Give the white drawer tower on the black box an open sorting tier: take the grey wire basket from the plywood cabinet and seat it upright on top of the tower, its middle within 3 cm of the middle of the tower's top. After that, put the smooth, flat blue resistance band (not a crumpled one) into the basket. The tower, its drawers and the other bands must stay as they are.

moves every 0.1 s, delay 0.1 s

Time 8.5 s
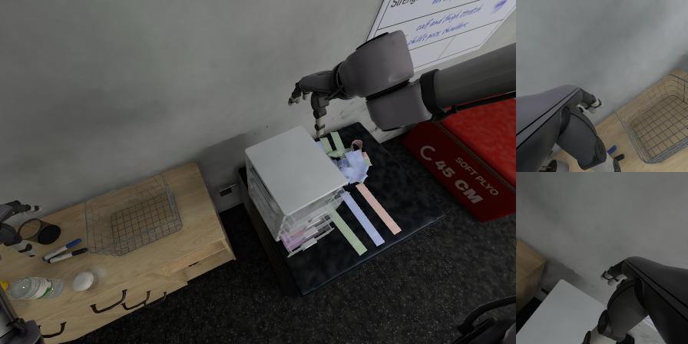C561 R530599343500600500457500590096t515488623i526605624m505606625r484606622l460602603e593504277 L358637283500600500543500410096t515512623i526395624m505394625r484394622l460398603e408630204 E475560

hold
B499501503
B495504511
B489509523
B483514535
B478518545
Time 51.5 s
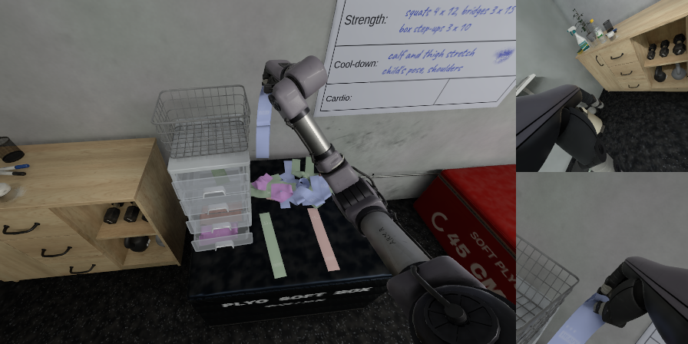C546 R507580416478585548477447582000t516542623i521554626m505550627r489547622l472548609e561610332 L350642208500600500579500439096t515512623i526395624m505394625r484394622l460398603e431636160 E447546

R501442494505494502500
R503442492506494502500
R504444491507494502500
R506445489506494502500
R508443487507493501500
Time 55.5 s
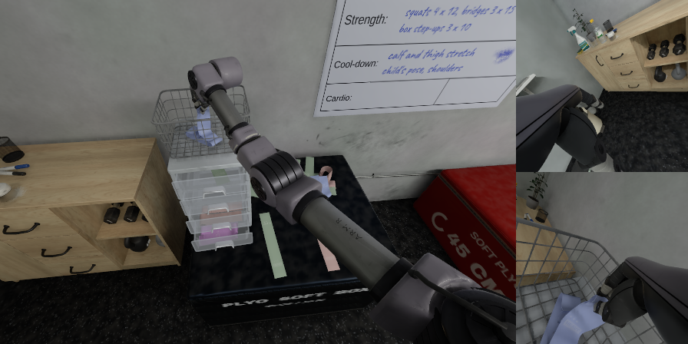C546 R451599417484597518434476571000t516542623i521554626m505550627r489547622l472548609e510585324 L350642208500600500579500439096t515512623i526395624m505394625r484394622l460398603e431636160 E447546

hold
R500502501
hold
hold
Rt505534480i498476488l500501500
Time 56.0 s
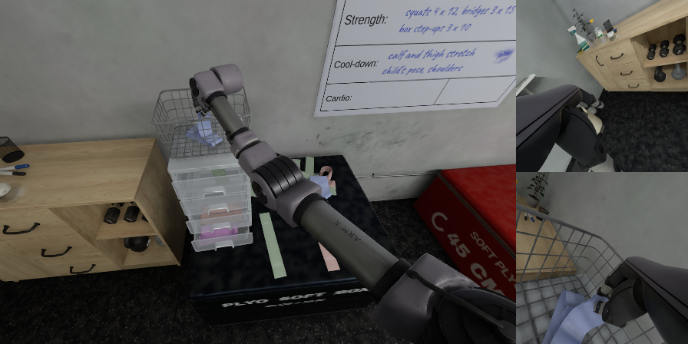C546 R451603417483597518434475571000t515542623i521554626m505550627r489547622l472548609e510588324 L350642208500600500579500439096t515512623i526395624m505394625r484394622l460398603e430636160 E447546

Rt503523488i499485492m500493494r499506500l499506501
Rt501501498i500502498m500510500r499513500l497512501
Rt500484501i501513499m500515499r498520500l496518500
Rt499480503i501514500m500514499r499516500l497513500
Rt499482503m500511499l499506499
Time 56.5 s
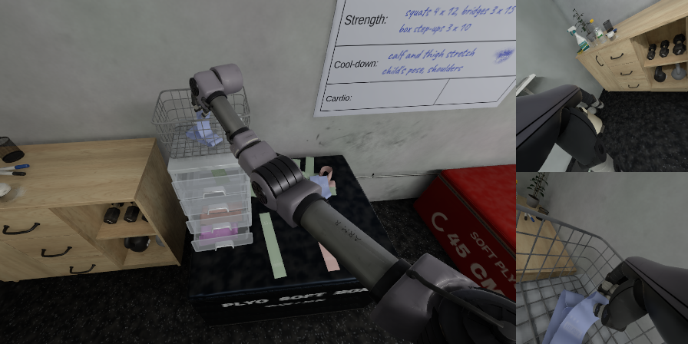C546 R451603417483597518434476571012t516535623i522562625m505562626r488563622l469563610e510587324 L350642208500600500579500439096t515512623i526395624m505394625r484394622l460398603e431636160 E447546

Rt500494501m500505500l499504499
Rt500499500i500501500m500502500r500501500
Rt500501500i500499500
hold
R500499500t500499500i500501500m500501500r500502500l500502500
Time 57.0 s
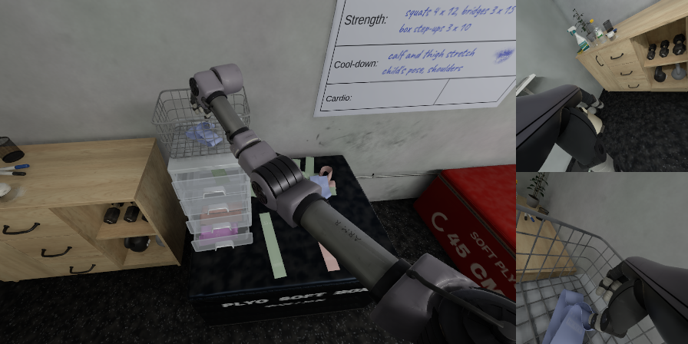C546 R451603417483597518434476571030t515524625i522569625m505569625r487569622l467569609e510587324 L350642208500600500579500439096t515512623i526395624m505394625r484394622l460398603e431636160 E447546

R500495500t500495500i500505500m500505500r500505500l499505500
R500489500t500492500i501508500m500508500r499508500l498508500
R500480500t500490500i501509500m500510500r499510500l498509500
R500472500t500493500
R500461500m500503500
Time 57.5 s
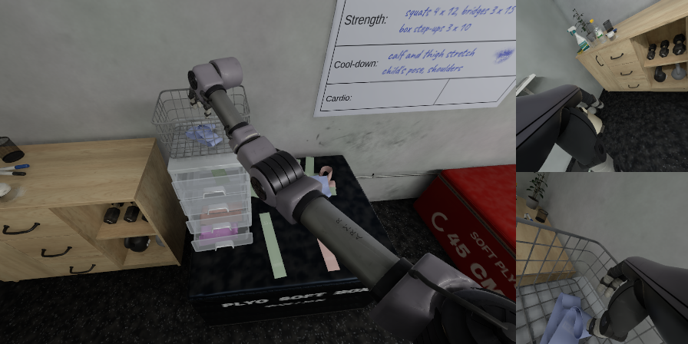C546 R451599417484597518434476571045t515517625i523577626m505577625r487577622l465578609e510584324 L350642208500600500579500439096t515512623i526395624m505394625r484394622l460398603e431636160 E447546

R501456499r500501500
R503454497
R508458494501501501500
R515465489502502502500
R523472484503503502500
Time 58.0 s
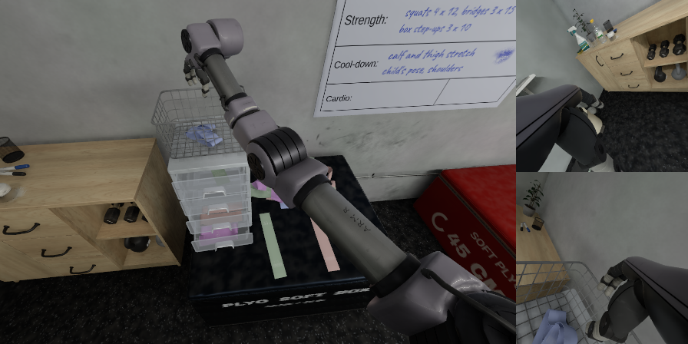C546 R453576416483597519435474572052t515513625i523580625m505580625r486581622l465580609e509570324 L350642208500600500579500439096t515512623i526395624m505394625r484394622l460398603e431636160 E447546

R531479479504504503500
R538484474505505504500
R542488471505505504500
R543489469505506504500
R543489469504506504500
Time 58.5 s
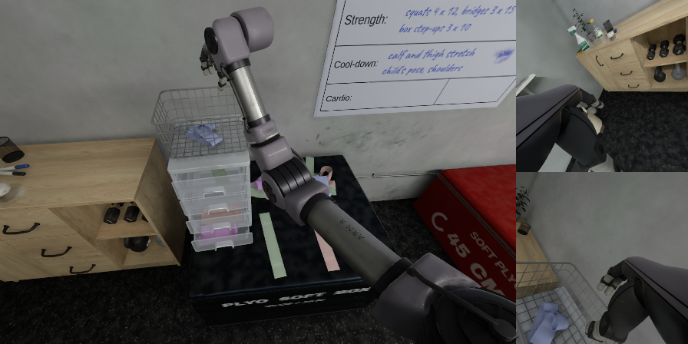C546 R471566404478593530443463574052t515513625i523580625m505580625r486581622l465580609e516591327 L350642208500600500579500439096t515512623i526395624m505394625r484394622l460398603e430636160 E447546

R542489470504505504500
R538490474504504503500
R532492478504504502500
R524494483502503502500
R515496489501502502500
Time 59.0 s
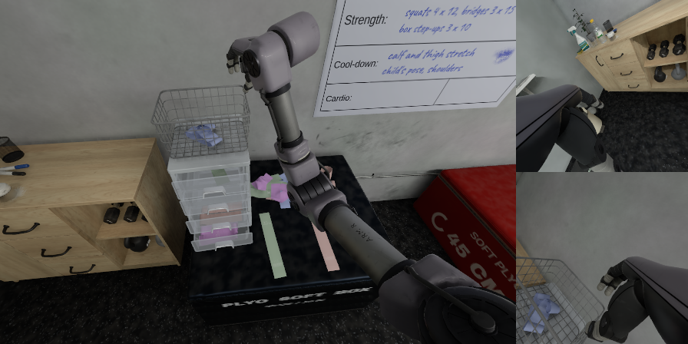C546 R489561391476589540452454575052t515513625i523580625m505580625r486581622l465580609e531603330 L350642208500600500579500439096t515512623i526395624m505394625r484394622l460398603e430636160 E447546

R507498495
R503499498
hold
hold
hold
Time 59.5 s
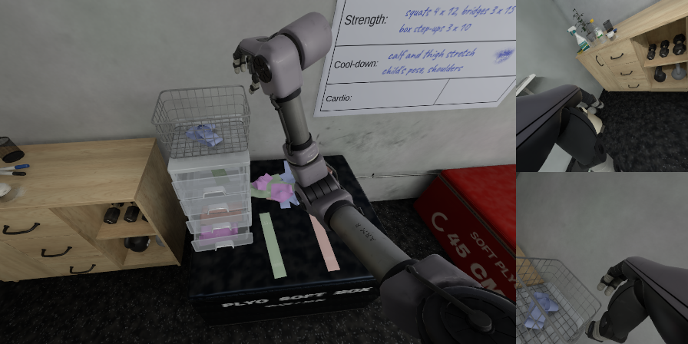C546 R492560389475588540454453575052t515513625i523580625m505580625r486581622l465580609e536604331 L350642208500600500579500439096t515512623i526395624m505394625r484394622l460398603e430636160 E447546

hold
hold
hold
hold
hold
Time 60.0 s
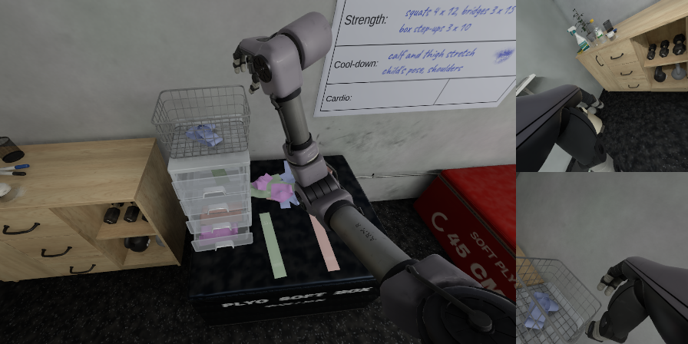C546 R492560389475588540454453575052t515513625i523580625m505580625r486581622l465580609e536604331 L350642208500600500579500439096t515512623i526395624m505394625r484394622l460398603e431636160 E447546

done
